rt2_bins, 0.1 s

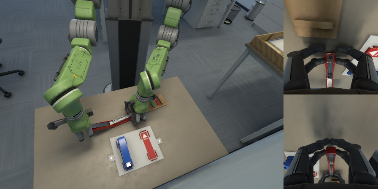R 528 -239 69, -1 2 -100, -94 -35 0, 0, tips 19 -10 141, 18 4 139, -18 19 146, -18 -19 146. L 452 -30 5, 9 -21 -97, 94 35 1, 23, tips 18 19 130, 18 -20 130, -18 -20 131, -18 20 131. Base. Camera 782 -106 669, -56 17 -81, 15 98 11

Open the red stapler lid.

0 128 127 124 128 128 128 207 128 128 128 128 128 128 128 128 128 128 128 128 128 128 128 128 128 128 209 128 128 128 128 128 128 128 128 128 128 128 128 128 128 128
